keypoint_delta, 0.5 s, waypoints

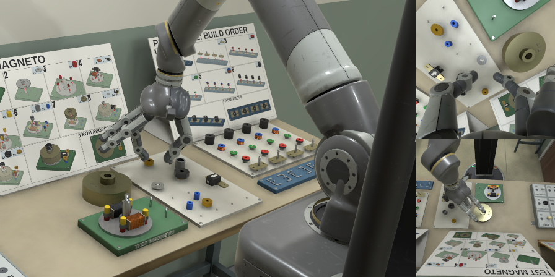R -41 693 1459, -6 100 -1, -99 -7 -12, 33, tips 0 -29 176, 30 125 157, 0 27 178, -30 124 157. Camera 778, 5 40 91, 99 -11 0

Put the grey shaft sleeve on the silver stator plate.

R556527610491501520514500466t500500500i500500500m500500500r500499501
